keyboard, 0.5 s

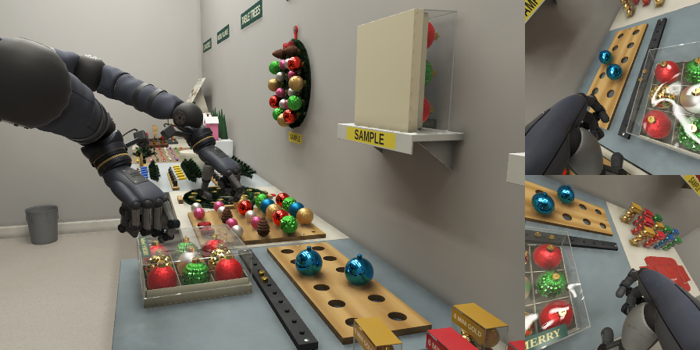R -203 257 768, -3 100 2, 89 4 -46, 30, tips 16 16 107, 16 78 107, 7 44 74, -10 40 66, -21 39 59. L -101 256 1050, -4 100 2, -89 -4 45, 30, tips 16 -16 107, 16 -78 108, 6 -43 74, -10 -40 66, -21 -39 59. Base. Camera 377, 0 18 98, 100 0 0

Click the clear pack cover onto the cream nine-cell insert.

esc
